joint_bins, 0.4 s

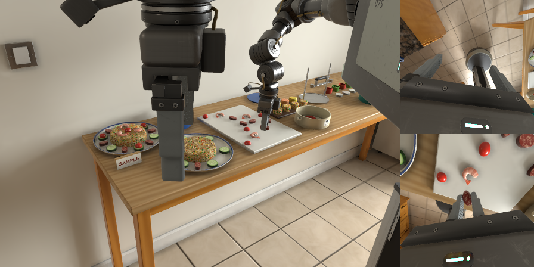R joints 69 74 -110 128 -60 -28 -23, 279 -425 74, 0 0 -100, -33 -95 0, 19. L joints 139 38 -135 99 -75 35 140, 513 369 442, 0 0 -100, 0 -100 0, 110. Torso joints 888. Camera 477 669 604, 4 -89 -46, -100 -5 1

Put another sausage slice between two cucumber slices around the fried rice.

140 76 140 111 101 142 181 40 129 128 128 129 128 128 129 255 128
